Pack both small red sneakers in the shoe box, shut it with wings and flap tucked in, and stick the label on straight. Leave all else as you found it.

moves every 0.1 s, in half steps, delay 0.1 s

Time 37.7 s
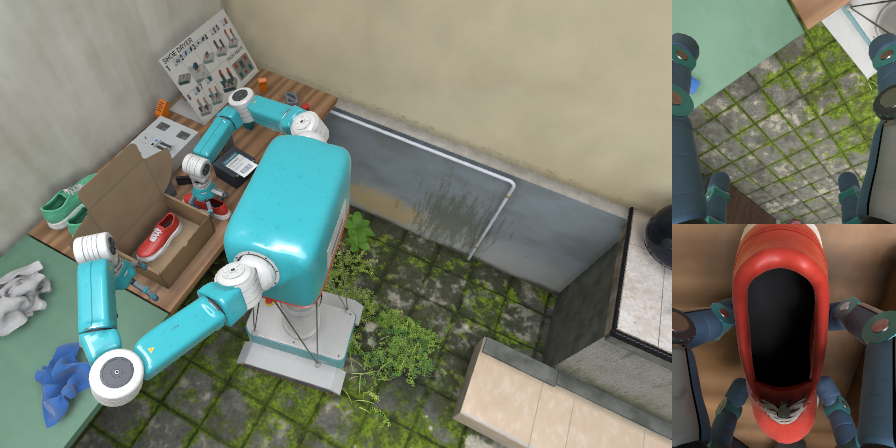C555 R399817486500600500407500464070t500458623i537500623m500541623r455500623e432754550 L374760376499600500528500596126t500573623i573500623m500427623r427500623e401717309

R502422499i479498494r522498496e494454507
R502402499i479498494r522498496e491440506
R502392499i479498494r522498496
R502392499i479498494r522498496
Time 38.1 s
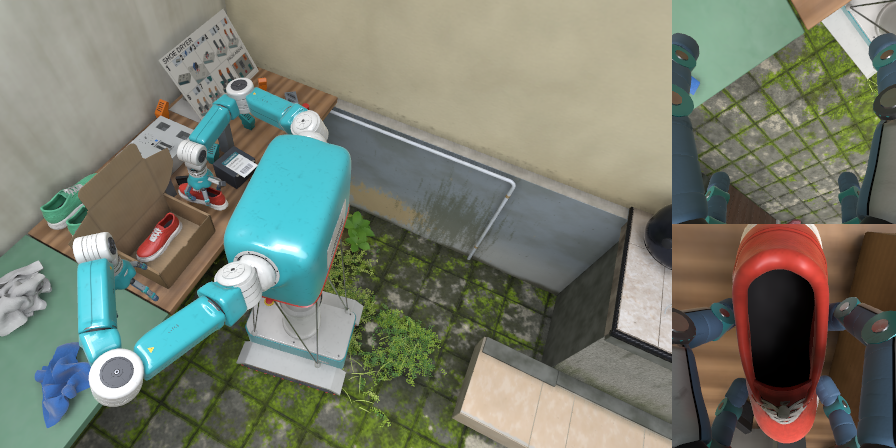C555 R399796486500600500407500464070t500458623i537500623m500541623r455500623e430742551 L374760376499600500528500596126t500573623i573500623m500427623r427500623e401717309

R501392497i479498494r522498496
R500396494500498500500t500513498i479498494r522497496
R493414477500484500500i479497494m501483497r522497496
R484438459503466501500i479497494m501483497r522497496
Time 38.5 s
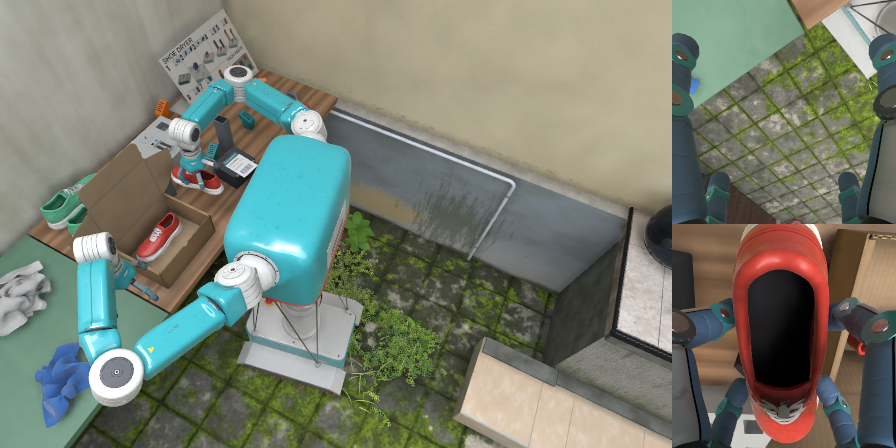C555 R398777485500600500407500462070t500458623i537500623m500541623r455500623e429732551 L374760376499600500528500596126t500573623i573500623m500427623r427500623e401717309

R477468447504446500500i479497494m501483497r522497496
R474494439504430500500i479497494m501483497r522497496
R469512433503422503500i479497494m501483497r522496496
R467520427503422503500i479496494m501483497r522496496
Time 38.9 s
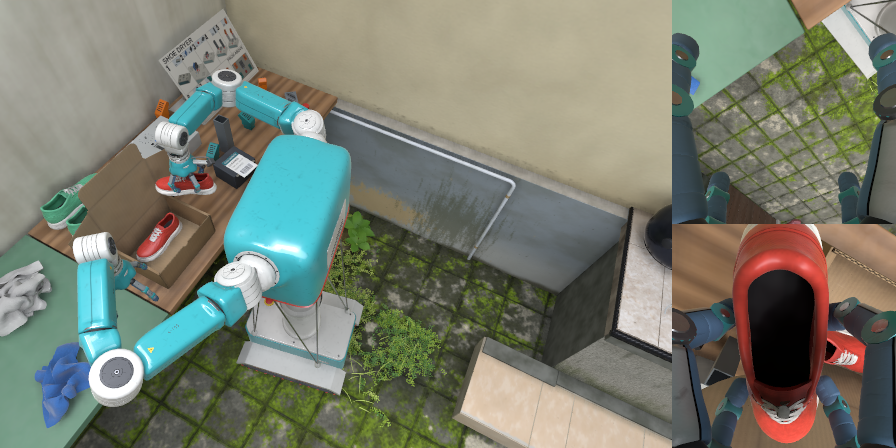C555 R392773471499600502439501421070t500458623i537500623m500541623r455500623e420729536 L374760376499600500528500596126t500573623i573500623m500427623r427500623e401717309

R467524423505422502500i479496494m501483497r522496496
R467524423505422502500i479496494m501483497r522496496
R466524425503420503500i479496494m501483497r522496496
R468522429503424501500i479496494m501483497r522495496
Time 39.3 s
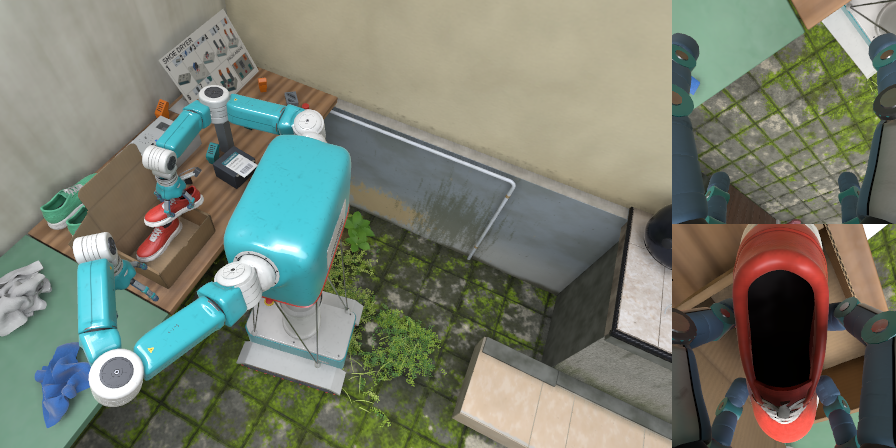C555 R384779454496600504494503400070t500458623i537500623m500541623r455500623e413731519 L374760376499600500528500596126t500573623i573500623m500427623r427500623e401717309

R475518443503438501500i479495494m501483497r522495496
R484512459501456502500i479495494m501483497r522495496
R492504480501478502500i479495494m501483497r522495496
Ri479495494m501483497r522495496
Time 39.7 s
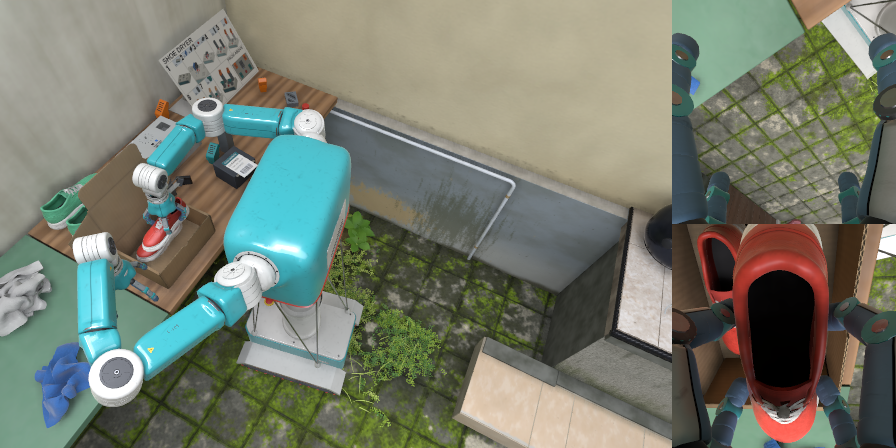C555 R380782445495600503528504404070t500458623i537500623m500541623r455500623e412733510 L374760376499600500528500596126t500573623i573500623m500427623r427500623e401717309

R502496499i479495494m501483497r521495496
Ri479495494m501483497r521495496
Ri479495494m501483497r521495496
Ri479495494m501484497r521495496
R500506500i479495493m501484496r521494495
R500524500499500498500t500513498i479495493m501484497r521494495
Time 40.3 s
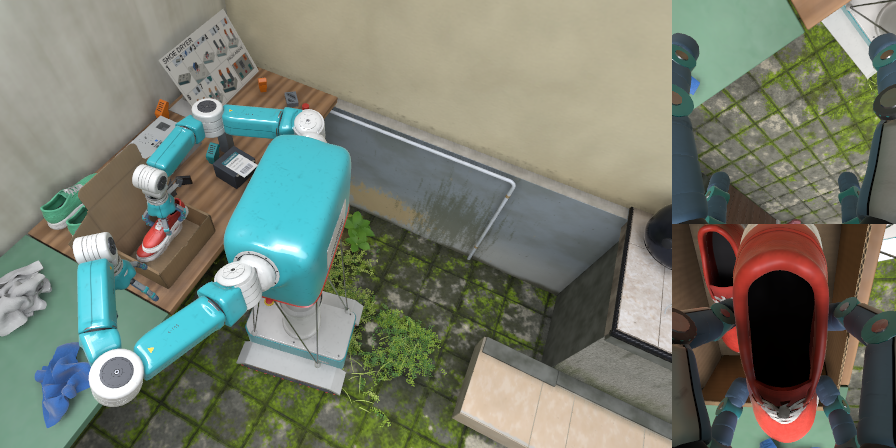C555 R379782445494600503528505404070t500458623i537500623m500541623r455500623e411733509 L374760376499600500528500596126t500573623i573500623m500427623r427500623e401717309

R500548500497500497500i479495493m501484497r521494495e501526502
R500568500496500495500i479495493m502484497r521494495e501534502
R500580500498500494500t500514497i479494493m502484497r521494496
R499582498497500493500i479494493m502484497r521494496
